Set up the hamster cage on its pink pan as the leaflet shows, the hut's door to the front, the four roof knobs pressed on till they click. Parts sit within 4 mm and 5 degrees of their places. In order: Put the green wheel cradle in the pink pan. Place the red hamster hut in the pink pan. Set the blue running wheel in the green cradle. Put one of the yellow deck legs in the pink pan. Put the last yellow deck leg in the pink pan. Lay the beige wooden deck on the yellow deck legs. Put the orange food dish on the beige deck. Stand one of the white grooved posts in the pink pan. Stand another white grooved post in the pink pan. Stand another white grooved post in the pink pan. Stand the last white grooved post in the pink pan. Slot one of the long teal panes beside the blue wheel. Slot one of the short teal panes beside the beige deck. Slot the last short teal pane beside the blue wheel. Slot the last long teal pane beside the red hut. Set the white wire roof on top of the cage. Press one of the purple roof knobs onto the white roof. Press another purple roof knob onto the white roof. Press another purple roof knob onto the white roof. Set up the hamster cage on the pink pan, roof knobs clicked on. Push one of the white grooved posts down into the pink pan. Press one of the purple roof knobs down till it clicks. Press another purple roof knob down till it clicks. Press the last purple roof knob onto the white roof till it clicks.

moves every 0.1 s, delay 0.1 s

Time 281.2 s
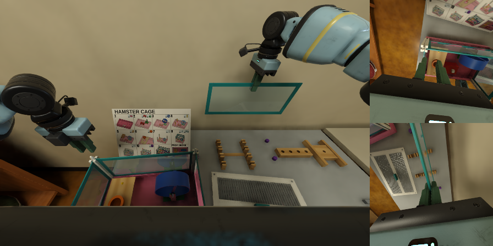C545 R572568372500600498500502600004e597523301 L416589311501600502600499501024e358541259 E500545

B482502500
R500498497 B469503500
B457505501
B448506501
B441507500
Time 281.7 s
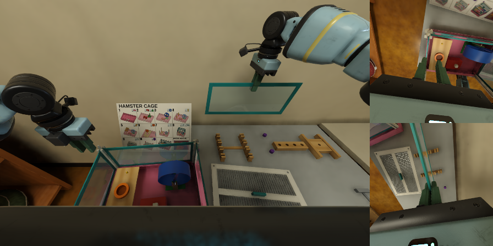C545 R572569372500600498500502600004e597523301 L416589311501600502600499501024e358541259 E500545

B439507500
B439507501
B442506501
B448505500
B456505500
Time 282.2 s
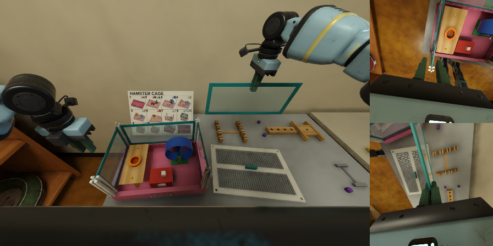C545 R572568372500600498501502600004e598523302 L416589312501600502600499501024e358541260 E500545

B466504500
B478503500
B490501500
B498503500
B499508500
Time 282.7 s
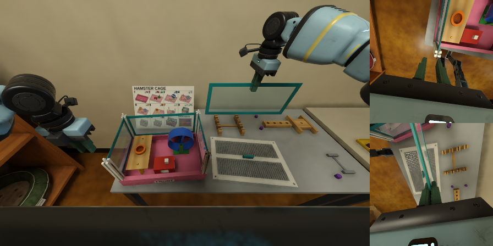C545 R572568372500600498501502600004e597523301 L416589312501600502600499501024e358541260 E500545

B496515500
B493521500
B491527500
B490530500
B489533499
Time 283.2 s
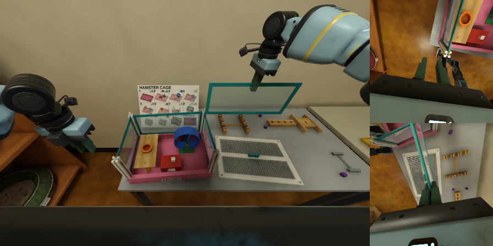C545 R572568372500600498500502600004e597523301 L416589311501600502600499501024e358541260 E500545

B489534499
B489534499
B489532500
B490529500
B492525500
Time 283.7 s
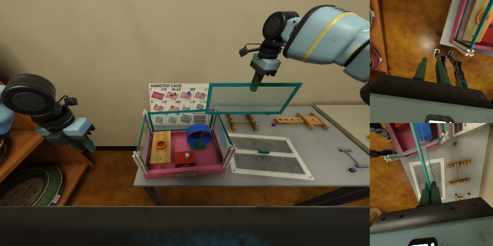C545 R572568372500600498501502600004e598523301 L416589311501600502600499501024e358541260 E500545

B494521499
B496515499
B498508500
hold
hold
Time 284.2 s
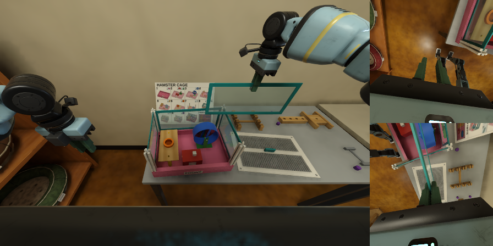C545 R572568372500600498501502600004e598523301 L416589311501600502600499501024e358541259 E500545

hold
hold
hold
hold
hold
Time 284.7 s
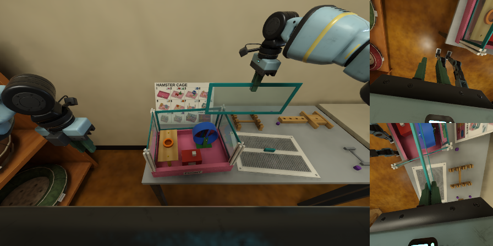C545 R572568372500600498501502600004e598523301 L416589311501600502600499501024e358541259 E500545

hold
R492498494
R482497487500499500500
R472495479
R464495472500499500500
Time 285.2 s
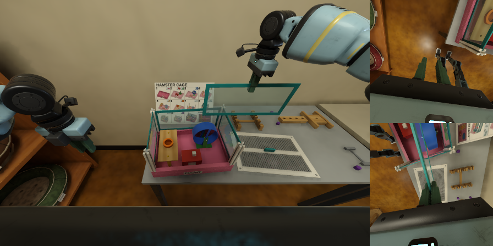C545 R565568367500600498500502600004e599522300 L416589311501600502600499501024e358541259 E500545

R460494469500498500500e503490495
R458493468500498500500e499489496
R457493468500498501500e496491498
R457493468e493490500
R458495468500498500500
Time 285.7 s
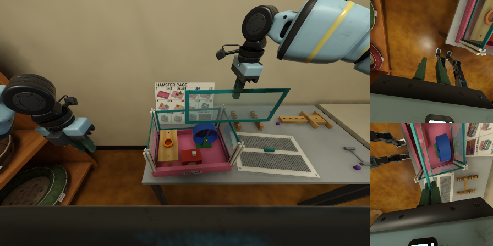C545 R542564350499600499497501600004e599517298 L416589312501600502600499501024e358541259 E500545

R458495468
R457492468501498500500
R457494468e480489504
R458494469500498500500e477487503
R460496470e476488503
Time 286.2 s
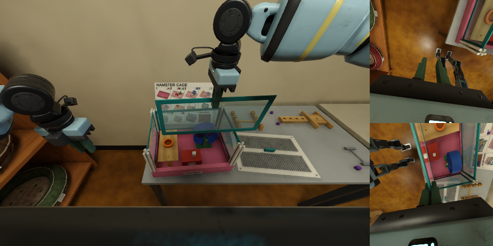C545 R519561332500600500494500600004e589511300 L416589311501600502600499501024e358541259 E500545

R469505477
R480515485500499501500
R491516493500499501500
R498513498
R500507501
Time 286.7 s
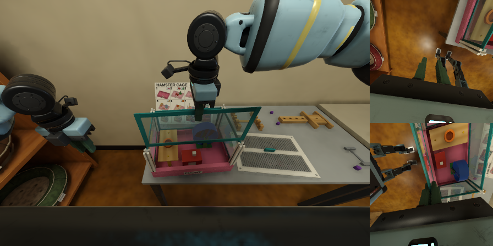C545 R509567325499600501492499600004e583512302 L416589311501600502600499501024e358541259 E500545

R500502500
hold
hold
hold
R500502501
R499504501
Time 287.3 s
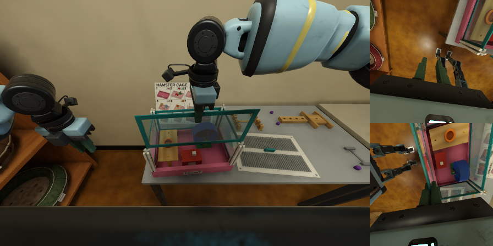C545 R509568325499600501492499600004e583512303 L416589311501600502600499501024e358541259 E500545

R499505501
R500505500
R500505500
R500505500
R500505500
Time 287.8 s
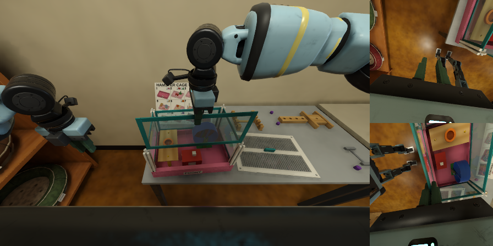C545 R509571326499600501492499600004e583514303 L416589311501600502600499501024e358541259 E500545

R500505500
R500505500
R500505499
R500505499
R500505500
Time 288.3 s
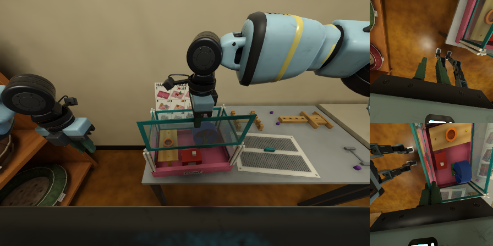C545 R509575325499600501492499600004e583516304 L416589311501600502600499501024e358541259 E500545

R500505500
R500504500
R500502500
hold
R500500500
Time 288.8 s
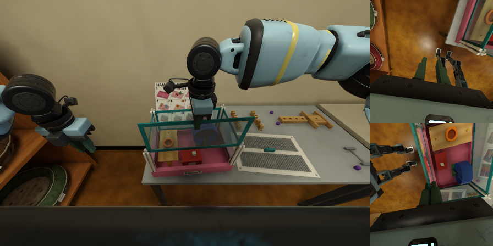C545 R509577326499600501492499600004e583517304 L416589311501600502600499501024e358541259 E500545

hold
R500501500
R500508500e499500500
R500518499
R500526499
R501532500
R500533501
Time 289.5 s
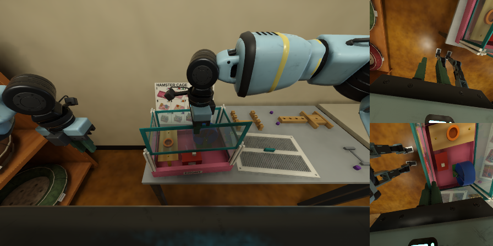C545 R509586326499600501492499600004e583522306 L416590312501600502600499501024e358541260 E500545

R500534500e496514505
R500534499
R500534499
R500534500
R500532500
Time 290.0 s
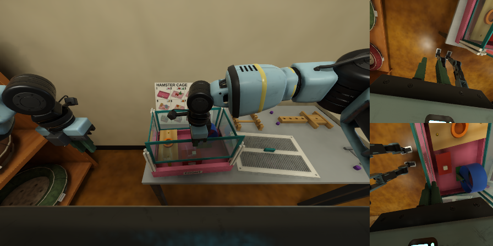C545 R509605326499600501492499600004e581531309 L416589312501600502600499501024e358541260 E500545

R501526500
R500518500e496508502
R500512500e496503502
R500508500
R500504500
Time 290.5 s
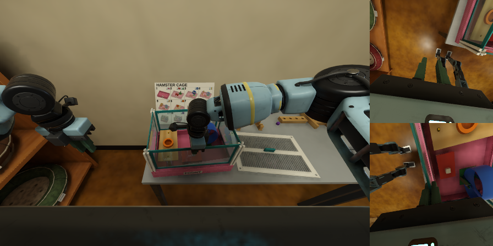C545 R509617325499600501492499600004e580536310 L416589311501600502600499501024e358541259 E500545

hold
hold
hold
R500500500
hold
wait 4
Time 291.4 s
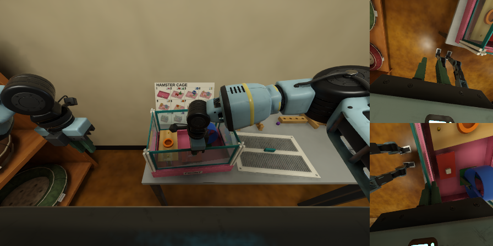C545 R509617325499600501492499600004e580536310 L416589311501600502600499501024e358541259 E500545

hold
hold
R500500500500500500520
hold
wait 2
R500499500
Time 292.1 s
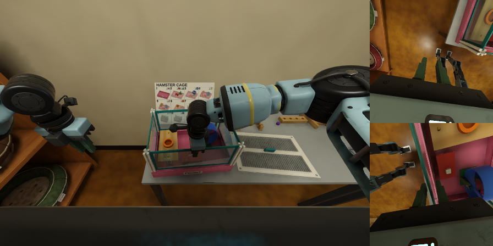C545 R509617325499600501492499600024e580536310 L416589311501600502600499501024e358541259 E500545

R500493500
R500486500
R500477500
R500472500
R500475500
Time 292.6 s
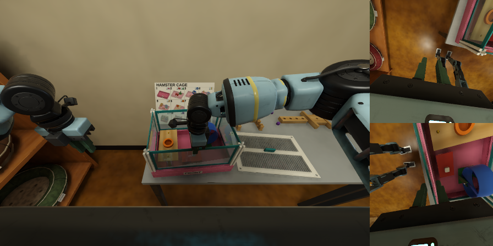C545 R509608325499600501492499600024e581531309 L416589311501600502600499501024e358541259 E500545

R500482500
R501491501
R500497501
R500500500
hold
R500499500 L500499500
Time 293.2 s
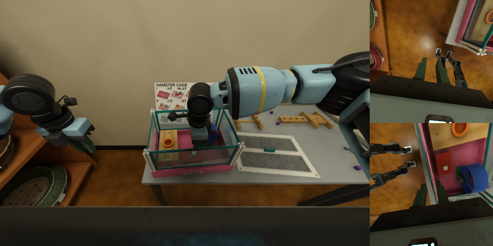C545 R509603325499600501492499600024e582529308 L416589311501600502600499501024e358541259 E500545

R500498500 L500498500
R500498500e501499504 L500498500e499506502
Re503504507 Le498511504
Re504510510 Le497515506
R500495501e505509508 L500496501e498515505
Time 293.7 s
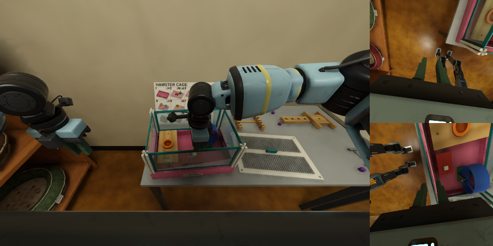C545 R509598320499600501492499600024e583526305 L416584305501600502600499501024e357540255 E500545

Re504512508 Le498517506
R500497501501500500500e503511507 Le499517507
R500501500e503515507 L500501500e499519508
R500500500e502513506 Le500516507
Re501510504 L500500501e500513506
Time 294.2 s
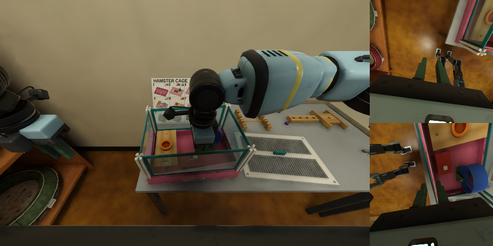C545 R509585310499600501492499600024e585521299 L416572296501600502600499501024e357537249 E500545

R500501500 Le501509505
L500501500
L500502500
hold
hold
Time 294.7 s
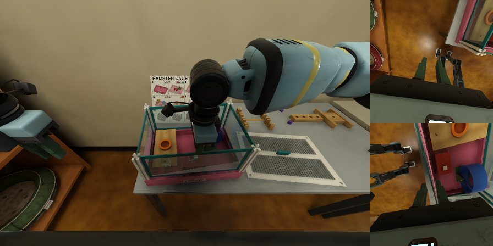C545 R509582308499600501492499600024e585519298 L416569294501600502600499501024e357537248 E500545

hold
R501499500500500500518
R501491500
R503480500
R512470503
R523466506500501499500
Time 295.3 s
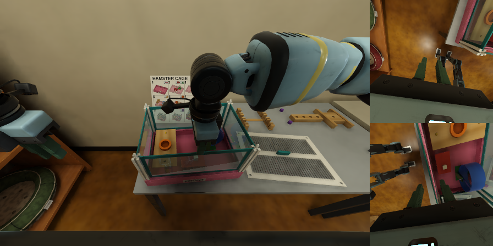C545 R510576308499600501492499600042e588516296 L416569294501600502600499501024e357537248 E500545

R536477509499502499500
R545492512499502500500
R550505514500502500500
R550511514500502500500e537512481
R549513513500502500500e535511479
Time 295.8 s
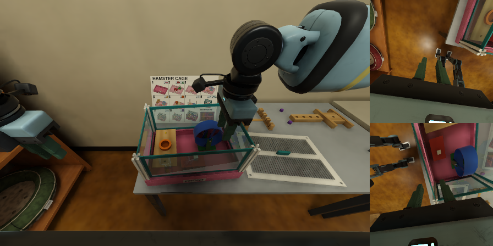C545 R532570314499600501495499600042e607519287 L416569294501600502600499501024e357537248 E500545

R549512513500502499500
R549512514500502499500
R550514514500502499500
R550513513500502500500
R549512513500502500500e522511479
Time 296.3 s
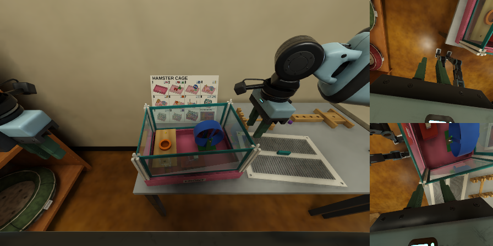C545 R560576321500600500499500600042e623527275 L416569294501600502600499501024e357537248 E500545

R549513514500502499500e518509480
R548512514500502499500e515509482
R549512514500503500500e514509482
R549513514
R550514514500502499500
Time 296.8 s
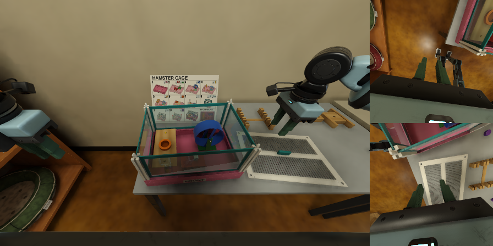C545 R587583329500600500504500600042e632532265 L416568294501600502600499501024e357536248 E500545

R549516513500502499500
R546519513501502500500
R545523513501502500500
R542529512500502499500e501506499
R537535510500502499500
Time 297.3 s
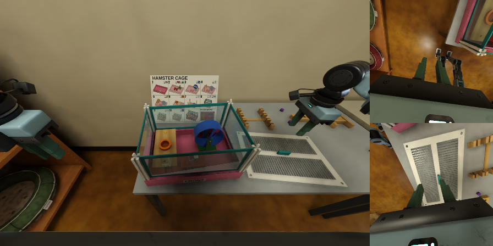C545 R613594336500600500507500600042e634537262 L416568294501600502600499501024e357537248 E500545

R531540509
R526545507500501500500
R519548506
R513550504501501500500
R507545502
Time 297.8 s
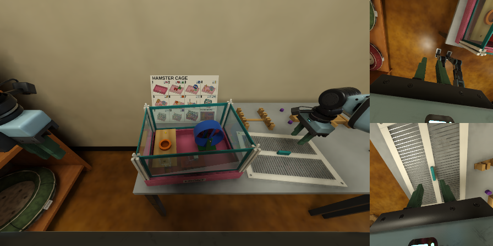C545 R628618339500600499509501600042e632546266 L416568294501600502600499501024e357537248 E500545

R503538501e495511508
R500527501
R500518500
R500509500
hold
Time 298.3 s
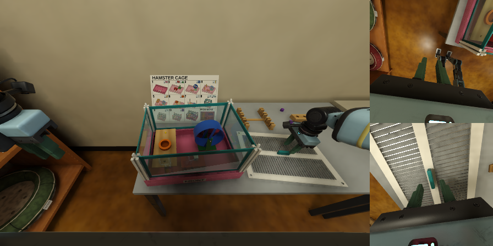C545 R630633339501600500509500600042e631550268 L416568293501600502600499501024e357536248 E500545

hold
hold
hold
R499507499
R499514499
R499520500
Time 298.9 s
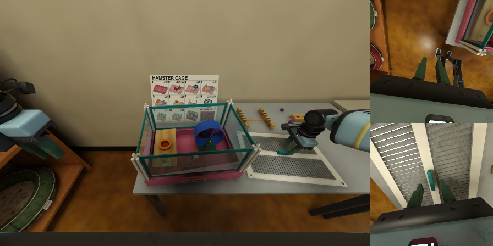C545 R630637339501600500509500600042e630551269 L416568293501600502600499501024e357536248 E500545

R500521501
R501518500
R500513500
R500506500
hold
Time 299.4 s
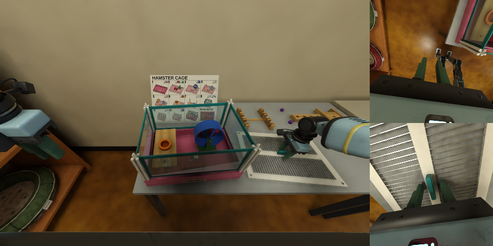C545 R630645339501600500509500600042e628555270 L416568293501600502600499501024e357536248 E500545

hold
R500500500500500500460
R500500500500500500460
R500500500500500500460
hold
hold
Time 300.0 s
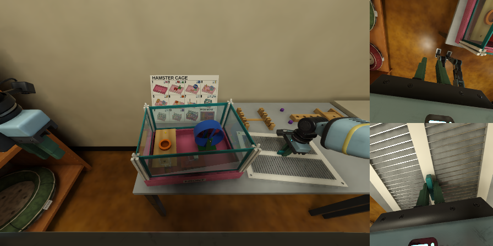C545 R630645339501600500509500600012e628555270 L416568293501600502600499501024e357536248 E500545

hold
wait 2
R500490500
R500479500
R500463501
R500451501e508478491
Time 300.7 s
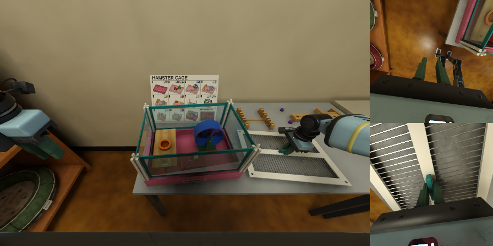C545 R630636339501600500509500600012e630552268 L416568293501600502600499501024e357536248 E500545

R499445501e508476490
R499444500500500500500e507479490
R500446500e505482492
R500444502e503482494
R497445501e501482497
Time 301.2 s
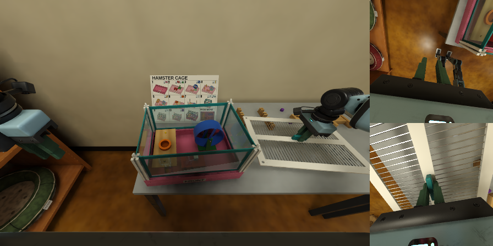C545 R630607340501600500509500600012e633541264 L416568293501600502600499501024e357536248 E500545

R494445500
R489446501
R483449500500499500500
R474453501500498500500
R466459500500498500500e494484507
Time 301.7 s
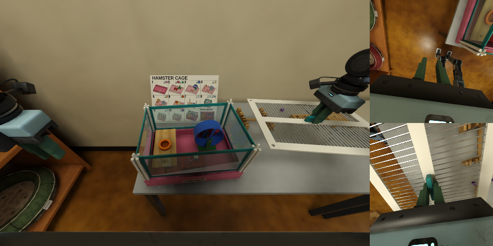C545 R622579340501600500509500600012e632532264 L416568294501600502600499501024e357536248 E500545

R457468500500498500500e491485508
R452476500500498500500e490487510
R449485500500497500500e488489514
R447491500500497500500e486490516
R446496500500497500500e485493517
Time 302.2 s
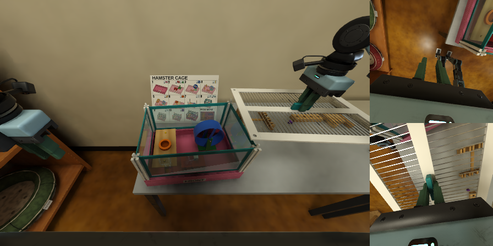C545 R596568340501600500505500600012e626526271 L416568294501600502600499501024e357536248 E500545

R446500499e483495519
R446500500500497501500e481495520
R446500500500497501500e478494521
R446500500500497500500e476494521
R446501499e473495522
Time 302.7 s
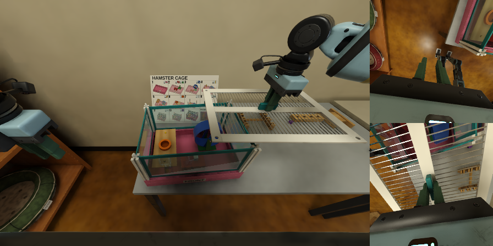C545 R566569340501600500501500600012e615523282 L416568294501600502600499501024e357536248 E500545

R446500499500497500500e471494521
R446501500500497501500e467495522
R447500500500497501500e465495521
R447500500e462495520
R447500500500498500500e461495517
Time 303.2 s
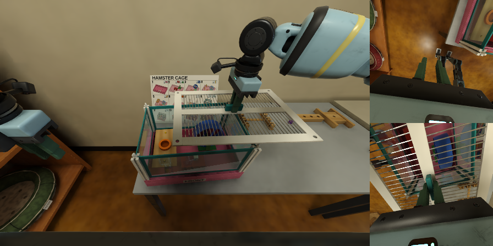C545 R536569340500600500497500600012e597520293 L416568294501600502600499501024e357536248 E500545

R446502499500497500500e458498517
R447500500501497500500e457499515
R449501500501497500500e458499511
R461509499e468504508
R475517500500499501500e481509506
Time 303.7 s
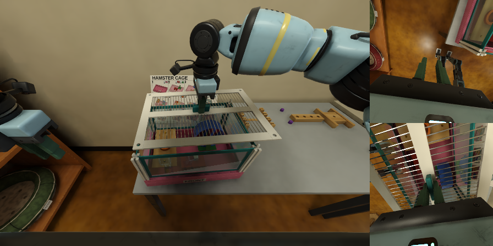C545 R509572340501600500492500600012e575520300 L416568294501600502600499501024e357536248 E500545

R489517501e493508503
R498514500
R501506499
hold
R500498500
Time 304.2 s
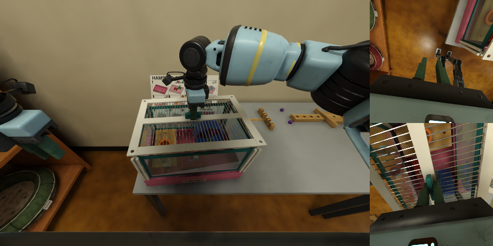C545 R506579340500600500492500600012e573523302 L416568294501600502600499501024e357536248 E500545

hold
R500499500
R500501500
R500503499
R500503499
R500503500
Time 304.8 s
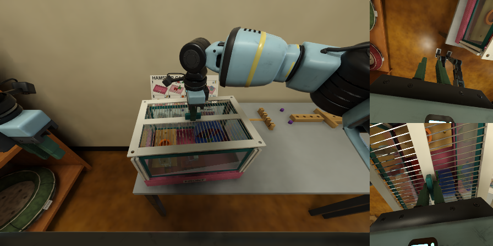C545 R506580340500600500492500600012e573524302 L416568294501600502600499501024e357536248 E500545

R500504500
R500504500
R500503499
R500503499
R500504500
